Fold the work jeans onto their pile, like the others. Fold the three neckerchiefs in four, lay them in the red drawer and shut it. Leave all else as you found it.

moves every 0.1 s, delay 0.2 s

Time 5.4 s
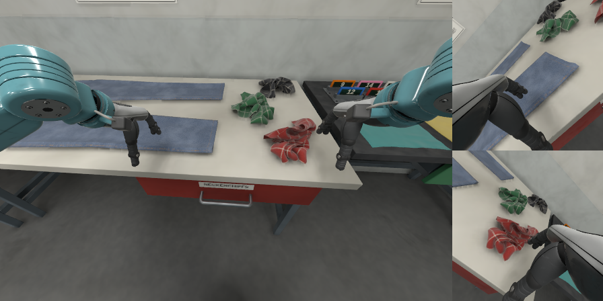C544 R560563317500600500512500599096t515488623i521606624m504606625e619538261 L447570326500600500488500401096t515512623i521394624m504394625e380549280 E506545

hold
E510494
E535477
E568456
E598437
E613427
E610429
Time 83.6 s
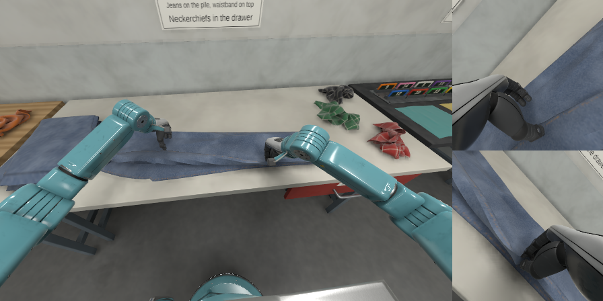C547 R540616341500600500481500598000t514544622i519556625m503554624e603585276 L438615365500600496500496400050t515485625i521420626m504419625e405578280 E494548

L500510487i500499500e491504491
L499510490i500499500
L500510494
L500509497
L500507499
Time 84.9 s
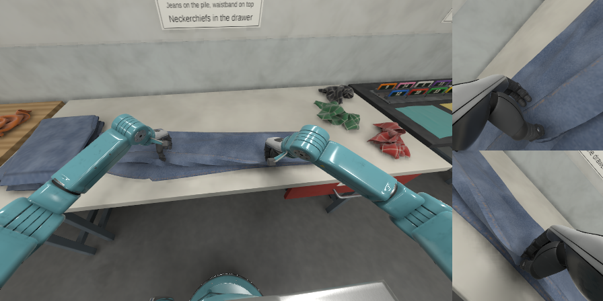C547 R540616341500600500481500598000t514544622i519556625m503554624e603585276 L438622358500600494496494400050t515486625i521420625m504421625e401581274 E494548

Lt501480496i499514498m500508499
Lm500507499
Lt500497500m500505500
L500500499t500502501i501500500
Lt499508502i501496501m500499500
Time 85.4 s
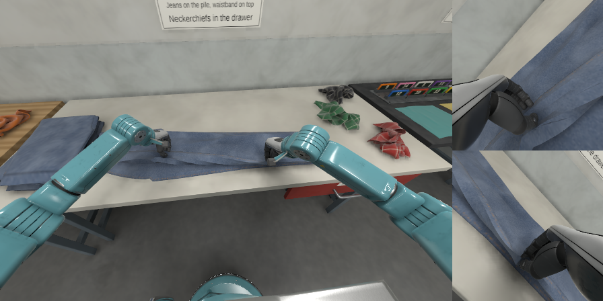C547 R540616341500600500481500598000t514544622i519556625m503554624e603585276 L438622358500600494496494400015t516463621i520436624m504430624e400582274 E494548

Lt499513503i501493502m500497501
Lt499513503i500493502m500496501
Lt499511502i500495501
Lt499508500
Li500498500
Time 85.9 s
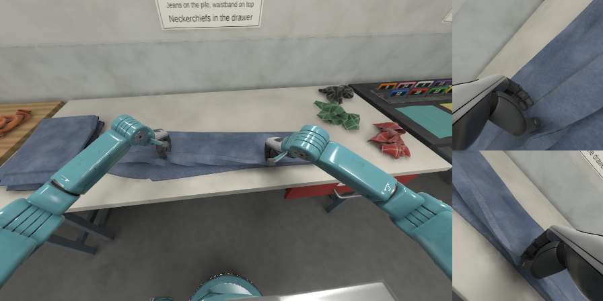C547 R540616341500600500481500598000t514544622i519556625m503554624e603585276 L438622358500600494496494400028t516474624i521431625m504430625e400582274 E494548

Lt500501500i500499500m500500501
Lt500495500i500502500m500501500
L501501499t501485498i500508499m500504499
Lt502476494i499514496m500507497
Lt502477493i499514496m500508498
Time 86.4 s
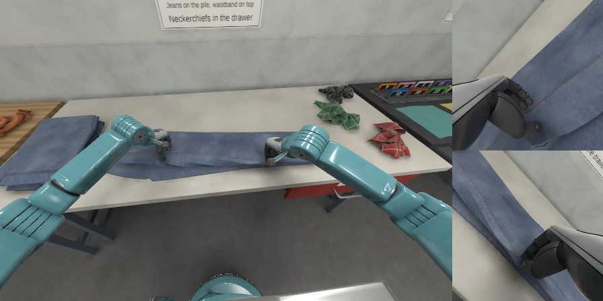C547 R540616341500600500481500598000t514544622i519556625m503554624e603585276 L438622358500600494496494400035t515479624i521429625m504429626e400582274 E494548

L500500500t501490497i500507498m500505499
Lt500498500i500502500
L500500499t500503502i500500501m500500501
Lt500498500i500503500m500503500
L500500499t500498500
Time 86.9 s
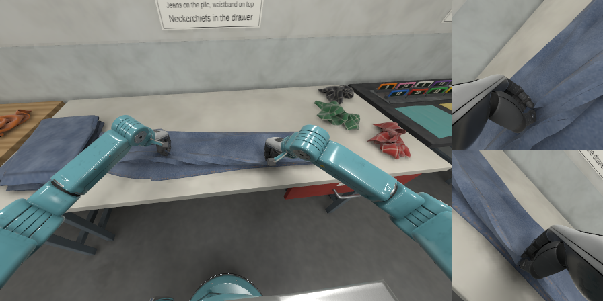C547 R540616341500600500481500598000t514544622i519556625m503554624e603585276 L438622358500600494496494400003t516458620i521442623m504437623e400582274 E494548

L500500499t500500501i500502500m500502500
Lt500496499i500504499m500503500
L500500499
Lt501492497i500507498m500504499
L500501499t502486494i499511496m500506498
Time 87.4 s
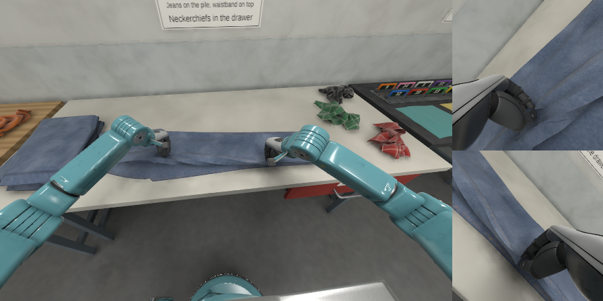C547 R540616341500600500481500598000t514544622i519556625m503554624e603585276 L438622357500600494496494400002t516458621i521443623m504439624e400582273 E494548

L500501499t502484493i499513495m500506498
Lt502482492i499514494m500506498
L500500499t502482492i500515494
Lt502481491i500516494m501505498
L500501498
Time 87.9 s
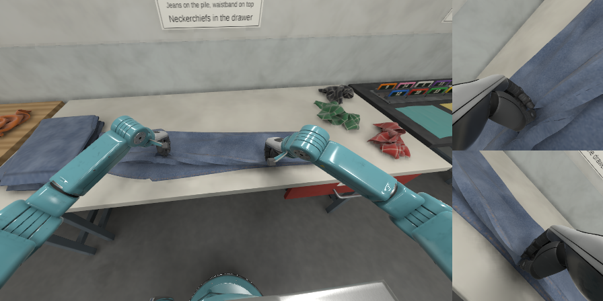C547 R540616341500600500481500598000t514544622i519556625m503554624e603585276 L438622357500600495496494400000t516457621i520443624m504445623e400582273 E494548

Lt502481491i498516493
Lm500505498
L500500500
Lt502481491i496516493m500506498
hold
Li497517493
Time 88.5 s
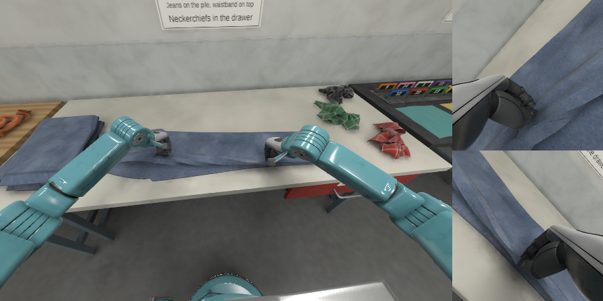C547 R540616341500600500481500598000t514544622i519556625m503554624e603585276 L438622356500600494496494400000t516455621i523444624m504445623e399582273 E494548

Lt504480491
R500500500
Li501518492m500506497
Li501519492
Lt505479490
hold
Lm501507497
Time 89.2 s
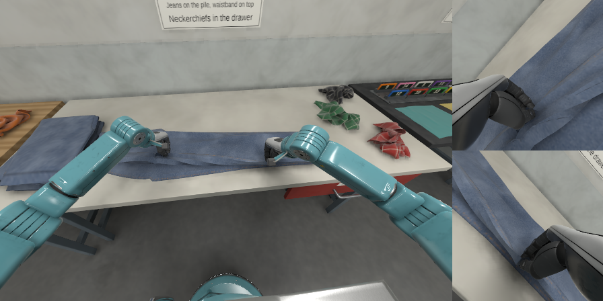C547 R540616341500600500481500598000t514544622i519556625m503554624e603585276 L438622356500600494496494400000t515455622i521444625m504446624e400582273 E494548

hold
L500498498i499519492
L500495496501500500500
L501492494502499500500
L501490494t503478489m501507496
L501490494502499500500
L500490493502499500500
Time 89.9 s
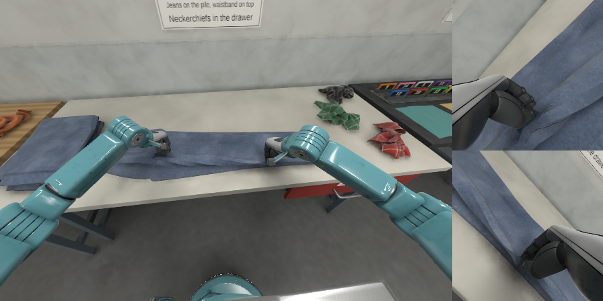C547 R540616341500600500481500598000t514544622i519556625m503554624e603585276 L438620355500600496497496400000t516455622i526446625m504446624e398582272 E494548

L500491493502499500500
L500492494501499500500
L500494496501499500500
L501495497
hold
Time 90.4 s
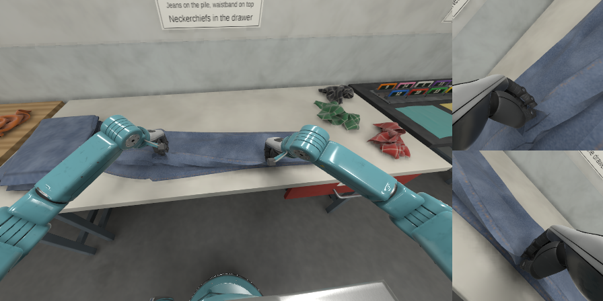C547 R540616341500600500481500598000t514544622i519556625m503554624e603585276 L438615352500600499499499400000t516455622i526446625m505446624e396582270 E494548

hold
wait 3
L500499499
L500498496502500500500
R500500499 L500496492504499500500
L500496487506499500500
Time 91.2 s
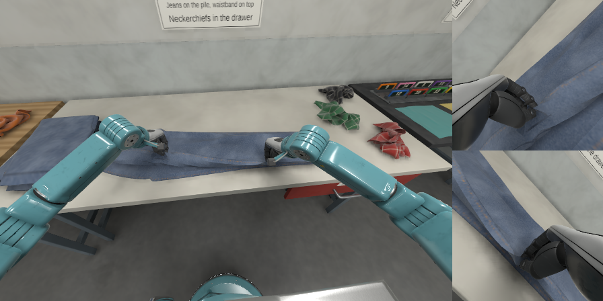C547 R540616341500600500481500598000t514544622i519556625m503554624e603585276 L438614351500600500499500400000t516455622i526446625m505446624e395582269 E494548

R500500498 L500496484507499500500
L501497484507499500500
R500501498 L501498484507499500500
L501499483507499500500
R501501499 L501501483506499500500
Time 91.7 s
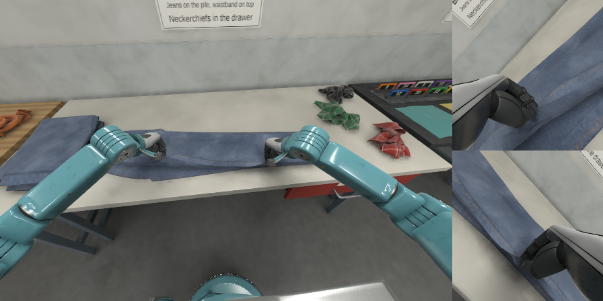C547 R540616340500600500481500598000t514544622i519556625m503554624e603585276 L438612345500599510501510401000t516455622i526446625m505446624e391584262 E494548

R501501499 L500502483506499500500
R500502498 L500504483507498500500
R500503498 L501505483507498500500
R500503498 L501505484506498500500
R500503499 L501506485506499501500
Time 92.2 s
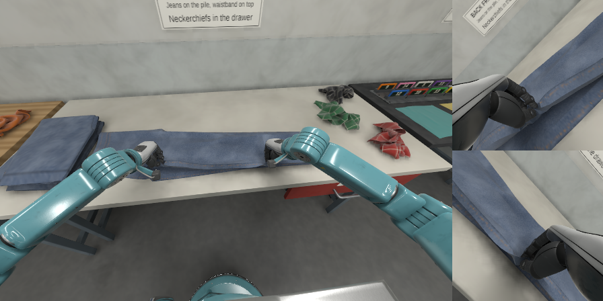C547 R540617340500600500481500598000t514544622i519556625m503554624e603585275 L438613337500597523503523403000t516455622i526446625m505446624e387587252 E494548

R500503499 L501508486506500501500e494501483
R500503498 L501509487506500500500
R500503498 L500509489505500500500
R500503499 L501508491504500500500
R500503499 L500506494503500500500
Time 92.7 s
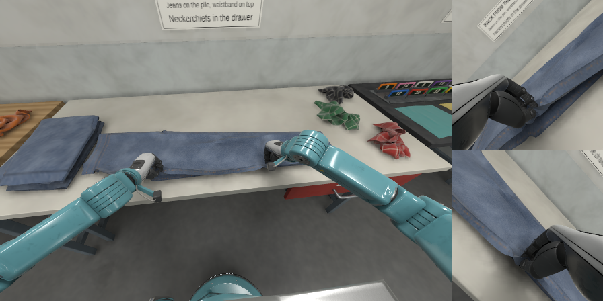C547 R540619339500600500481500598000t514544622i519556625m503554624e604586274 L439616329499594534505534406000t516455622i526446625m505446624e384589243 E494548

L500503496
L500501498
hold
hold
hold
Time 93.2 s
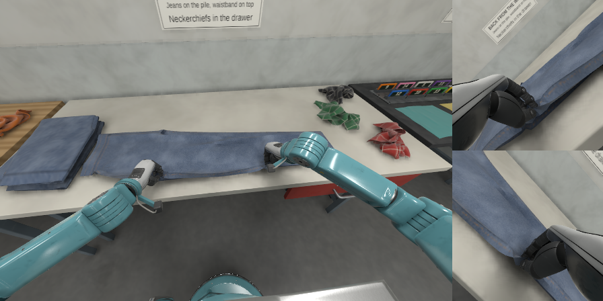C547 R540620339500600500481500598000t514544622i519556625m503554624e604586274 L439619327499593538505538408000t516455622i526446625m505446624e384590239 E494548

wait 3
R501501500t504520490i500483492m501494497 L500501500498500500500t502481491i494516493m500507497
R501502500t503508496i501490496m501498499 L500502501496500500500t500492497i495509496m499502499
R500503499t502492502i502502500m501506501 L500503501494500500500t500509502i497497500m499494501
R500504499t501491502i502503500m500505501 L500503501493500500500t500510502i498497500m499495501
R500503498t501484502i501509500m500510501 L500502500493500500500t501517502i498491500m500490501
R501503497t500492502i501505501m500503501 L500502499493500500500t500508501i499496500m500497500
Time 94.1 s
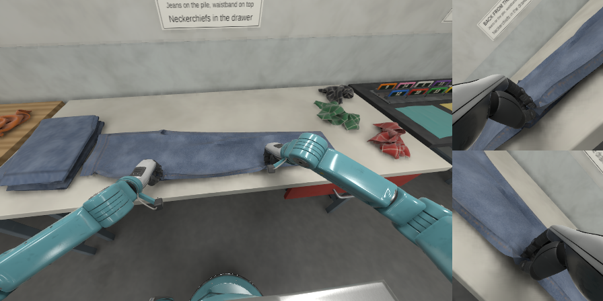C547 R540621339500600500481500598001t515541623i521557625m504557624e604586273 L439620327499595532505532405000t515458623i522444625m504443624e384589241 E494548

R500502494t500492500i500507500m500506500 L500502496494501500500t500508500i500493500m500494500
R500502491t500498500i500502500m500502500 L501502493495500500500t500502500i500497500m500498500
R501501488t500495500i500505500m500506500 L501501490496500500500t500506500i500493500m500494500
R501501486t500498500i500502500m500502500 L501501488496500500500t500503500i500497500m500497500
R501500486t500496500i500504500m500504500 L500501488497500500500t500505500i500496500m500495500
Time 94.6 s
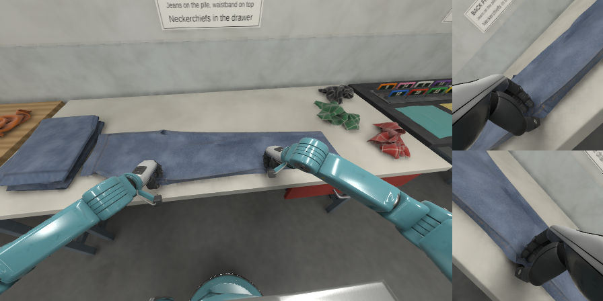C547 R540622336500600500481500598022t515528624i521565625m504565625e605586272 L439621324499598521504521402021t515471624i521435625m504435625e384589243 E494548

R501499487t500498500i500502500m500502500 L500499489498500500500
R501498490t500496500i500504500m500504500 L500497492498500500500t500504500i500496500m500496500
R502495494i500502500m500502500 L500495495498500500500
R504486499t500494500i500506500m500505500 L497487498497500500500t500505500i500495500m500495500
R507476503t500498500i500502500m500502500 L495478501496500500500t500503500i500497500m500497500
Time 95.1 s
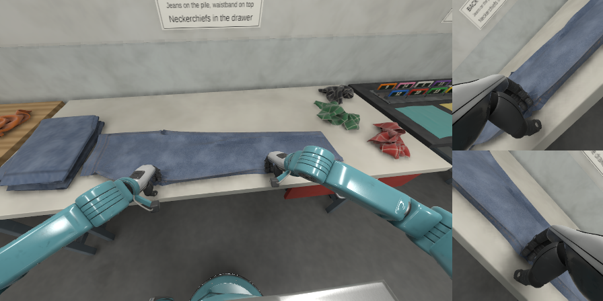C547 R541621329500600500481500598033t515523624i521571625m504571625e608586268 L439620319499599517504517401033t515477624i521429625m504429625e383587242 E494548

R509469507t500494500i500506500m500506500e504489508 L493470503496500500500t500506500i500495500m500495500
R511466509t500498500i500502500m500502500 L492467505496500499500t500503500i500497500m500498500
R510468509t500494500i500505500m500505500 L492469505496500500500t500505500i500495500m500496500
R508474508 L494475505497500500500i500497500
R504485505 L497485503e497491508
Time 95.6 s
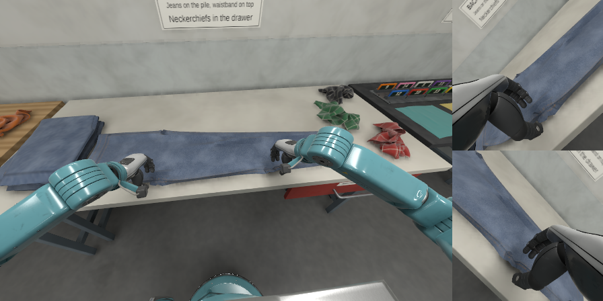C547 R545607332500600500481500598043t515518624i521576625m504576625e610581271 L436607320499599511504511401044t515483624i521423625m504424625e381583247 E494548

hold
hold
hold
R500498500e502493501 L500498500
R500490500e507478502 L499490500e506499497
